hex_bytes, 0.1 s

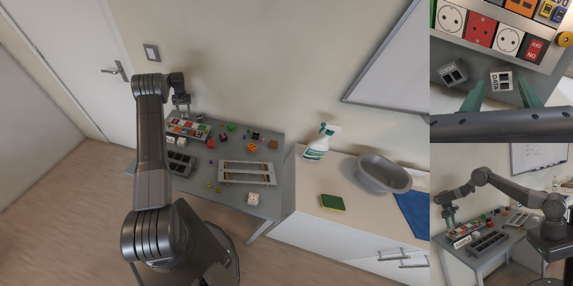R -203 664 825, 0 100 0, -99 0 -11, 55. Base. Head -43 50. Camera 737, 0 77 64, 100 0 0

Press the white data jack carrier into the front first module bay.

7E67FE81B8008008007FB800800800800800
